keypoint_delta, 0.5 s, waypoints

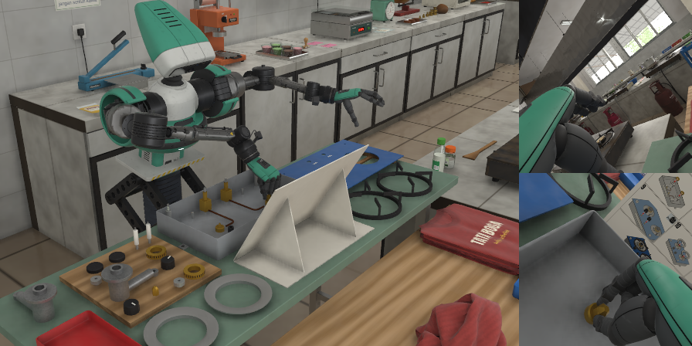R 29 831 1727, 1 100 1, 88 0 -48, 3, tips 13 34 124, 18 58 126, 6 45 63, -10 43 56, -22 41 51. L 390 650 2036, 68 71 -19, -68 71 18, 96, tips 15 12 123, 21 -106 124, 4 -106 125, -13 -107 122, -28 -104 102. Base. Camera 872, 0 40 92, 100 0 0

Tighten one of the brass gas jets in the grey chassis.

R499499501507501501491500495t509523491i502475489m500500500r500500500l501499501 L500499501498500498499502497i500500500m500500500 B500500500
